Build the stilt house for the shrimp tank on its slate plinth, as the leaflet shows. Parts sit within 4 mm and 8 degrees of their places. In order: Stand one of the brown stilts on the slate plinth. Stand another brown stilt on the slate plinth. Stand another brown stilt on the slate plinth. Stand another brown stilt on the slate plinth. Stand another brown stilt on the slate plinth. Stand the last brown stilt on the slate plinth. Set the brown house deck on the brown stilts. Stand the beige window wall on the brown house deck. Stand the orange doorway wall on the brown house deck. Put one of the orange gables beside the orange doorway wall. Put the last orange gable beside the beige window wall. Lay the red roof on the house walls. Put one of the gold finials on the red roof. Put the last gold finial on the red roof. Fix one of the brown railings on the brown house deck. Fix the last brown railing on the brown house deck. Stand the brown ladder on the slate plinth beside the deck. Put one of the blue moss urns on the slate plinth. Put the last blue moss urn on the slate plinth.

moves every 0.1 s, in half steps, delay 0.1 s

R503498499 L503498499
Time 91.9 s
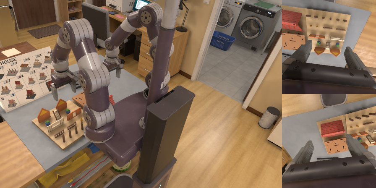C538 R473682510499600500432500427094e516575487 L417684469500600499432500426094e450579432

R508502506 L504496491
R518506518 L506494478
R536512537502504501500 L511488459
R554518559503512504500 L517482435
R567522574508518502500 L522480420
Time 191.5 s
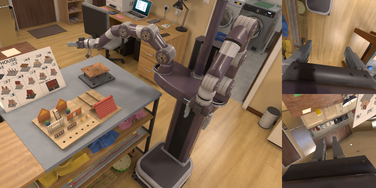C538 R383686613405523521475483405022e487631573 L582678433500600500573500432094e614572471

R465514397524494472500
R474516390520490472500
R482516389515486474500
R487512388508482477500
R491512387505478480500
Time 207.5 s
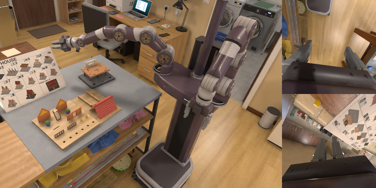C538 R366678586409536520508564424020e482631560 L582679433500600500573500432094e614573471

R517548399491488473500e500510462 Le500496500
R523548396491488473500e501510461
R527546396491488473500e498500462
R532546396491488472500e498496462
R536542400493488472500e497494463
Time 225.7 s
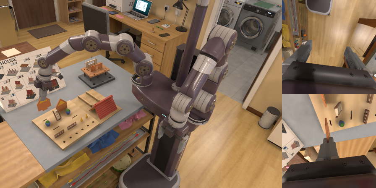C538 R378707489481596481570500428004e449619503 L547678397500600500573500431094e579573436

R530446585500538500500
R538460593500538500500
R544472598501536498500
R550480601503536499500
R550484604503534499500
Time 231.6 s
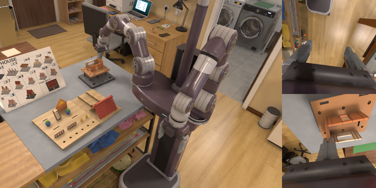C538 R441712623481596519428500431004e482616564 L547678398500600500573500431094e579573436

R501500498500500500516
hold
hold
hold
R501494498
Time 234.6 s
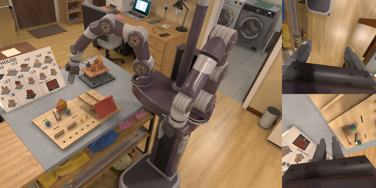C538 R404709528477597487552501415020e466606522 L547678398500600500573500431094e579573436

R471516411497462501500
R473520416498462499500
R475522422500464500500
R480522440499476502500
R488520461497488501500
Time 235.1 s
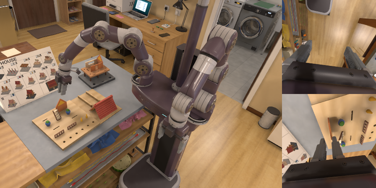C538 R397715507483597481576501435020e458612513 L547678397500600500573500431094e579573436

R496512480
R501502494499498502500
hold
hold
R502498501
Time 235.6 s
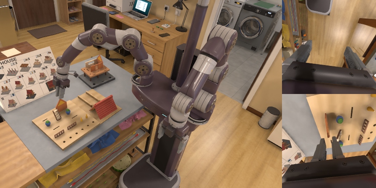C538 R396717504483596480577500437020e457614512 L547678398500600500573500431094e579573436

hold
hold
R504498502
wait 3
R502508501
R502522501
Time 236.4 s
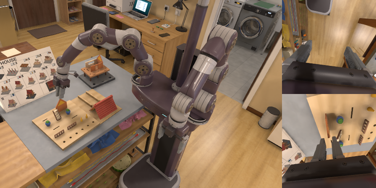C538 R396717504483596480577500437020e457615513 L547678397500600500573500431094e579573436

R502536501
R502542501499502502500
R502534501
R502520501
R504508500
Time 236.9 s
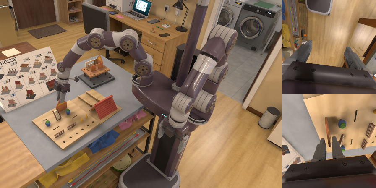C538 R396727505482596480577500436020e454621513 L547678398500600500573500431094e579573436

hold
R503498499
hold
R502498501500500500480
hold
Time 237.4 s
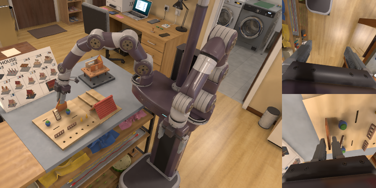C538 R396728505482596480577501436012e454622513 L547678397500600500573500431094e579573436

hold
R503496499
hold
R502490501
R502482501501500498500
R502474501
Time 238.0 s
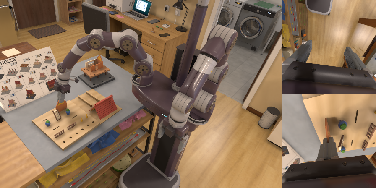C538 R396727505483596479577500436004e454621513 L547678397500600500573500431094e579573436

R503470499
R503466499
R503462504
R507458519500508500500
R512456539500518500500
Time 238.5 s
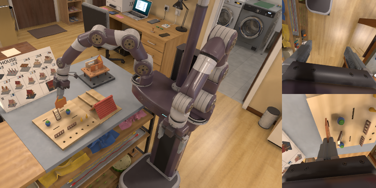C538 R396718505483596480576500435004e456616513 L547678397500600500573500431094e579573436

R515464556500526500500
R517474566500534500500
R518480570500538500500
R519482573501540498500
R519484576503540499500
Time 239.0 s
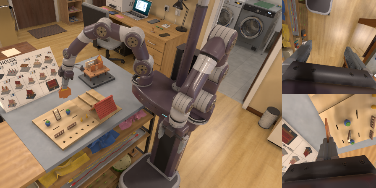C538 R400710524477596486551499414004e463607521 L547678398500600500573500431094e579573436

R519486577502538501500
R520486578500538500500
R520484578500538500500
R520486578503540499500
R521486581503540499500
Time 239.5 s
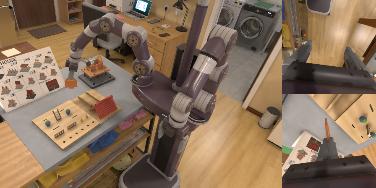C538 R405707543474596494521499402004e467605527 L547678398500600500573500431094e579573436

R521486581502538501500
R522486579500538500500
R520486578501538498500
R520484578503540499500
R520486578502540501500
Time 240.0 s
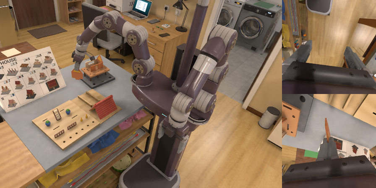C538 R410704565474597504484500401004e470603535 L547678398500600500573500431094e579573436

R521486576502538501500
R519488562503530499500
R513490546505522498500
R511494538506520496500
R512494541504520495500
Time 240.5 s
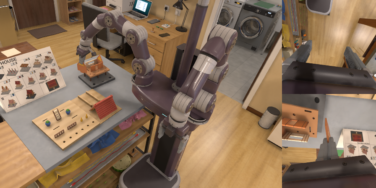C538 R415701582477597513456502410004e472603541 L547678398500600500573500431094e579573436

R515492552500526500500
R518494564498534504500
R519500571498538504500
R519508567498534504500
R513522542499522502500
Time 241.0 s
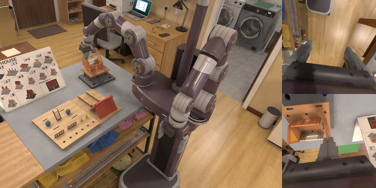C538 R419701599481597518432500426004e472607548 L547678398500600500573500431094e579573436

R506528516
R504520502
R501504498502500501500
hold
hold
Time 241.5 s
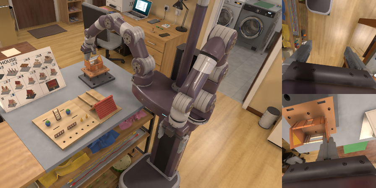C538 R420706603482597519427500431004e472611552 L547678398500600500573500431094e579573436

hold
hold
R502498496
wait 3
R503502499501500503500
R504508502
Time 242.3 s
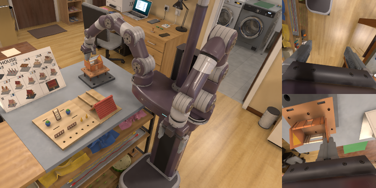C538 R420706603482596519428500431004e472611552 L547678398500600500573500431094e579573436

R504508502
R503508499
R503508499
R501508498
R502512496
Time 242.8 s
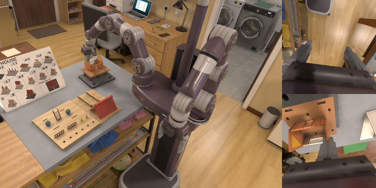C538 R420709603481596519428499431004e471612553 L547678398500600500573500431094e579573436

R502514496
R501508498
hold
hold
R501498498502500501526
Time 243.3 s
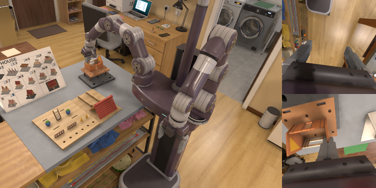C538 R420712603481596519428500431004e471614553 L547678398500600500573500431094e579573436

hold
hold
R503496499
R503494499
R503484499
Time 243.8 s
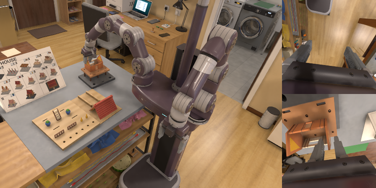C538 R420712603481596520428500431030e471614553 L547678398500600500573500431094e579573436

R501468498
R501452498497500501500
R502442496
R508440488500492500500
R513448477505484498500
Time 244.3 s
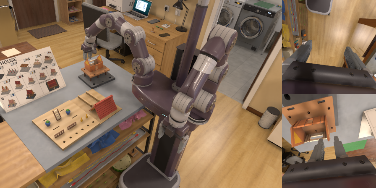C538 R420702603480596519428499431030e473609551 L547678398500600500573500431094e579573436

R521478466506476496500
R525506457507468494500
R529518454509464495500
R528518456509464495500
R529516458509466495500
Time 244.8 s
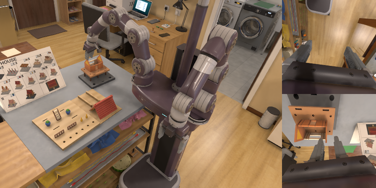C538 R425698594478595521447506416030e478601544 L547678398500600500573500431094e579573436

R529516458509466495500
R529516458509464495500
R530516459509464495500
R530516459509466495500
R530516461509466495500
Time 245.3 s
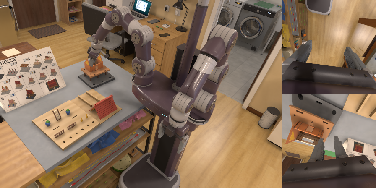C538 R434704582475594522481517403030e483597538 L547678398500600500573500431094e579573436

R530516459510466494500
R533518458510466494500
R536520457510466494500
R538520456510464494500e518502482
R540520453508464493500e514498485
